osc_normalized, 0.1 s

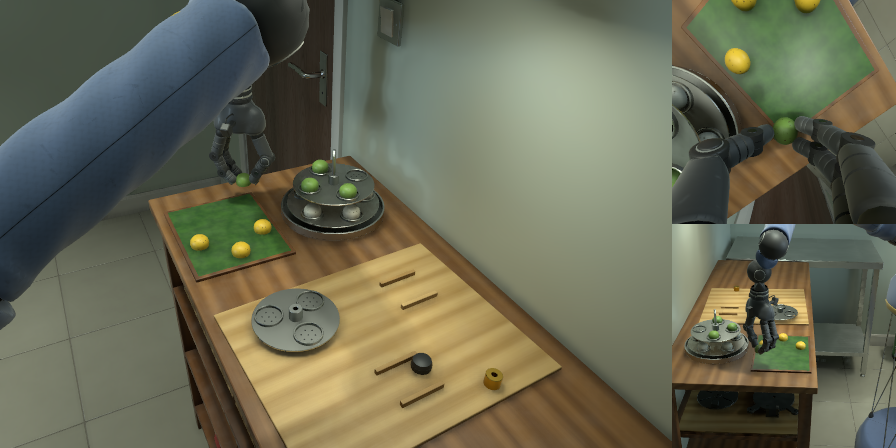R 835 139 85, 1 0 -100, -45 89 0, 25, tips 0 -25 176, 15 23 178, -15 22 178. Base. Camera 160 -738 710, 62 54 -57, 68 -74 3

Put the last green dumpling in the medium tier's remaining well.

[0.090, -0.059, 0.086, 0.008, 0.002, -0.053, 0.87, 0.000, 0.000, 0.000, 0.000, 0.000, 0.000, 0.000, 0.000, 0.000, 0.000, 0.000, 0.000]
